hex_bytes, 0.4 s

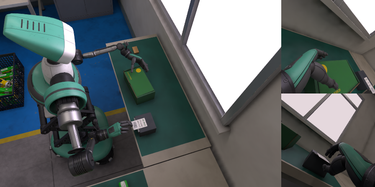R -31 1241 519, 81 52 26, 50 -85 17, 30, tips 15 24 124, 24 69 125, 6 70 125, -10 40 66, -21 40 59. L 36 1206 933, 20 35 -92, -95 -17 -27, 96, tips 15 12 123, 21 -106 124, 4 -107 125, -13 -107 122, -28 -104 102. Base. Camera 1323, 3 85 52, 100 -4 0

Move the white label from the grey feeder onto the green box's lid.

80284489B800800800B697FF8218007FF7E68008067E97FD800800800800800800800800800800800800000800800800800800800800800800800800800800800800800800800
